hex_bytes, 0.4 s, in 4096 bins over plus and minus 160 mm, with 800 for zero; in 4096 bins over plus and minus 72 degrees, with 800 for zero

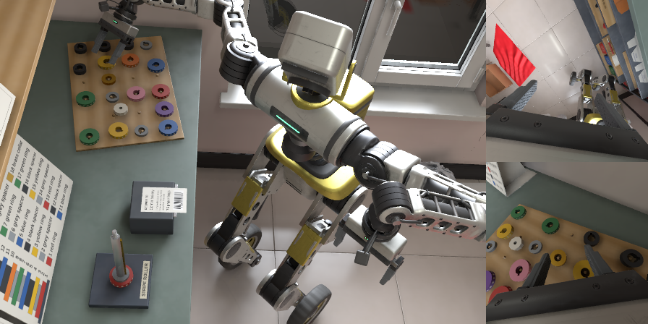R -312 1241 1360, -43 71 -56, -79 1 62, 65. L 344 1038 578, 0 100 0, -72 0 70, 110. Base. Camera 1323, 7 78 62, 100 -9 0

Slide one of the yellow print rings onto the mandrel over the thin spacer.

6BF9157AE7D6807826680800800800800800800000800800800
